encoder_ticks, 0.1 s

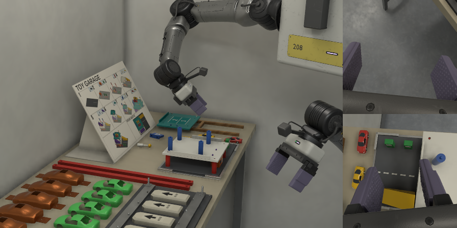R joints 27 86 -65 121 112 -72 -115, 217 -361 172, -50 49 -71, 70 71 0, 50. L joints 5 6 -5 125 14 -94 -8, 466 198 181, 54 -19 -82, -34 -94 0, 94. Torso joints 503. Base. Camera 1451 893 724, -62 -72 -31, -76 65 2
2356,3027,1305,3427,3322,1228,742,50,2105,2121,1991,3468,2210,974,1960,94,503,0,0,2048

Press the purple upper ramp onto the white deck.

2347,3068,1303,3470,3333,1246,739,50,2105,2121,1991,3468,2210,974,1960,94,503,0,0,2048
